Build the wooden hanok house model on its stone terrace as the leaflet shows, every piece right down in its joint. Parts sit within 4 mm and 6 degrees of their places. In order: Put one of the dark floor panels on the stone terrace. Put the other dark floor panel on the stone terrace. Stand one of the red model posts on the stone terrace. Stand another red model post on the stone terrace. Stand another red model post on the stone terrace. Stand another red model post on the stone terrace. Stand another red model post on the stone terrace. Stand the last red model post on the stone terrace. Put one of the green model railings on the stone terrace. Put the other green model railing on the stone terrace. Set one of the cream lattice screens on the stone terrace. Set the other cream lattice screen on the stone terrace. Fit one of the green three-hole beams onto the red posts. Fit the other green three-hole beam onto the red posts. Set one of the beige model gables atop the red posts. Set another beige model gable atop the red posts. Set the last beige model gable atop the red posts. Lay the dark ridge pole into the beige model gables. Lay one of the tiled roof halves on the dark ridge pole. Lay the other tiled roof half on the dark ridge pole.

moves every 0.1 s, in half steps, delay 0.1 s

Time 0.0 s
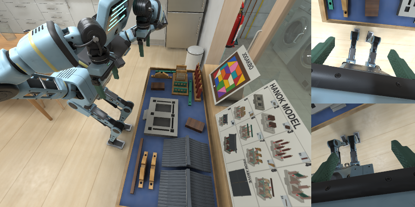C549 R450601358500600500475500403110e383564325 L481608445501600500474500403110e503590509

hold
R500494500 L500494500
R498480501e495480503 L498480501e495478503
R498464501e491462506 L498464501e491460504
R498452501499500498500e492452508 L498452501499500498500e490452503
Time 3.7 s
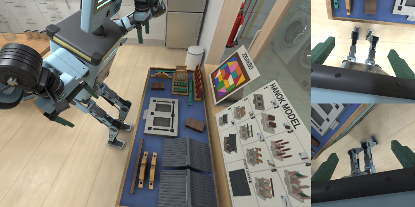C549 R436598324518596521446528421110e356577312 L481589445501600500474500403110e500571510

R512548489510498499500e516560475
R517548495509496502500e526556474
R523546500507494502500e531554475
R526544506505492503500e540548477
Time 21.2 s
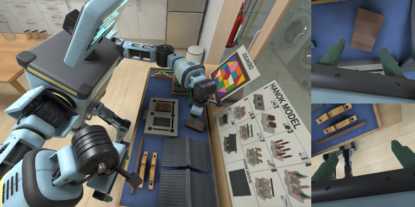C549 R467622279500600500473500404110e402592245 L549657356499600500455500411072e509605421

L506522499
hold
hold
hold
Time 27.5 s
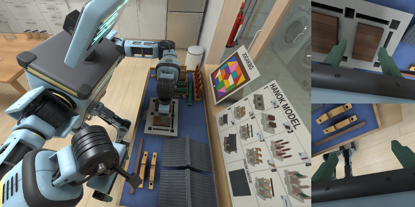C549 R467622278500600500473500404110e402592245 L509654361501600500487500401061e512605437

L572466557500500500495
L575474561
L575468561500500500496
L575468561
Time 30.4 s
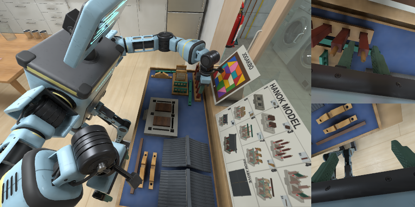C549 R467622279500600500473500404110e402591245 L565653406500600500487500401034e512604462

hold
L500500500500500500466
hold
hold
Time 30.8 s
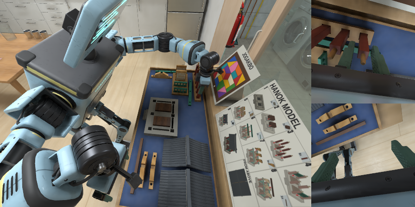C549 R467622279500600500473500404110e402591245 L565654406500600500487500401028e512604462

hold
L500498500
L500486500
L500474500
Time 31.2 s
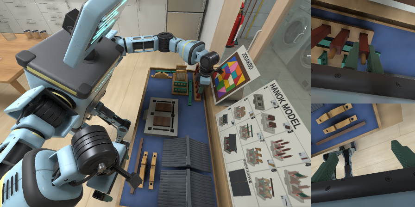C549 R467622279500600500473500404110e402591245 L565654406500600500487500401017e512604462

L500464500
L497458496
L481454485
L461456469
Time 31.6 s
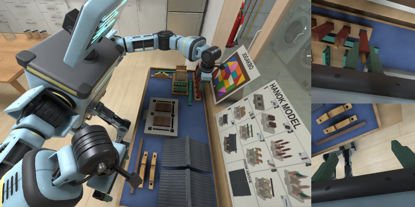C549 R467622279500600500473500404110e402591245 L564646406500600500487500401017e512601462

L438470453e500482498
L421486440e499488496
L416494435
L414494433
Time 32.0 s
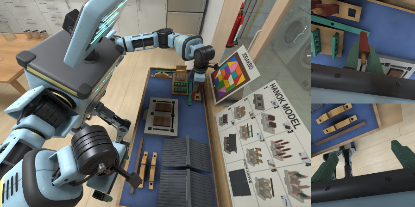C549 R467622279500600500473500404110e402591245 L550640395501600500487500401017e512598461

L414498435
L414498435
L414496433e503492461
L414494433e501488455
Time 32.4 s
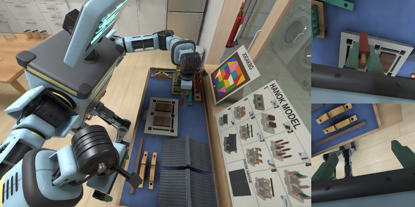C549 R467622279500600500473500404110e402591245 L532640381501600500487500401017e512598456

L416494437e500490449
L416496435e499494441
L416496435e496494440
L416496435e493492432
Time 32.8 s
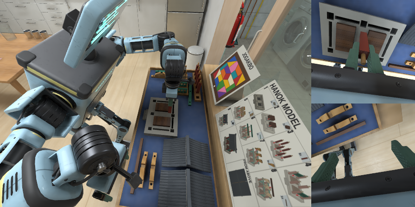C549 R467622279500600500473500404110e402591245 L513639367501600500487500401017e512596445

L416494435e489486435
L416498437e486492429
L424512443e485502434
L438524453
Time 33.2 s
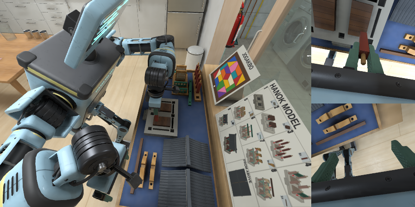C549 R467622279500600500473500404110e402592245 L495639353501600500487500401017e510594430

L464532470
L486536489
L498524498
hold
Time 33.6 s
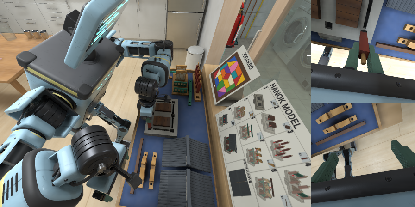C549 R467622279500600500473500404110e402592245 L488645348500600500487500401017e508597422

hold
hold
L500502500
L500506500
L500510500
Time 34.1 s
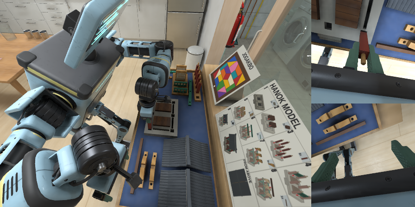C549 R467622279500600500473500404110e402592245 L489646348500600500487500401017e508598422

L500510500
L500508500
L500506500500500498500
L500508500
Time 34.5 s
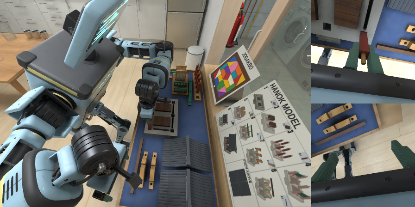C549 R467622279500600500473500404110e402592245 L489648348501600500487500401017e508599422

L500508500
L500510500
L500510500
L500510500
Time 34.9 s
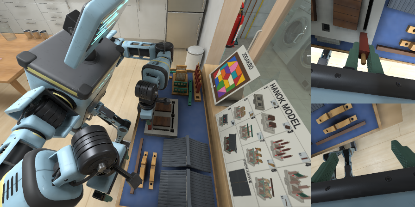C549 R467622279500600500473500404110e402592245 L489650348501600500487500401017e509600422

L500510500
L500508500
hold
hold
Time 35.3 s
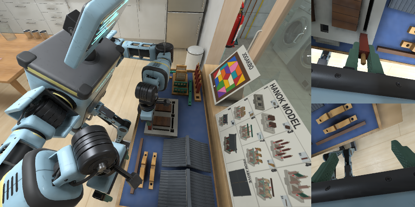C549 R467622279500600500473500404110e402592245 L489651348501600500487500401017e509601422

L500502500500500500512
hold
L500500500
hold
L500494500
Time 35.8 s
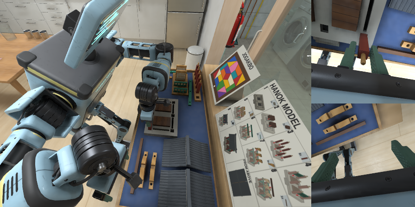C549 R467622279500600500473500404110e402592245 L489652348501600500487500401029e509601422

L500476500
L500452500
L502426502e496458503
L507410507e493446507
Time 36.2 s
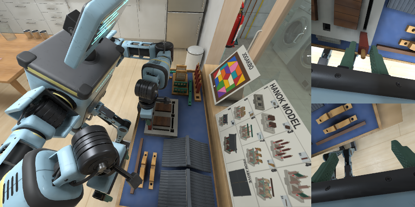C549 R467622279500600500473500404110e402592245 L489647348501600500487500401029e508598422

L532426528
L559450552
L576480569
L582492574
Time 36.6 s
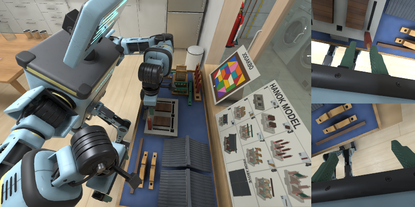C549 R467622278500600500473500404110e402592245 L495631354501600500487500401029e509590428

L582500576
L582500576
L581500574e503506569
L581500574500500500503e500504565
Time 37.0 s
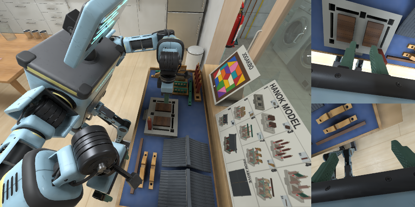C549 R467622279500600500473500404110e402592245 L512630370501600500487500401029e512593445

L581498574e497502560
L581500574e496504554
L581500574e495504548
L581500574e493504540
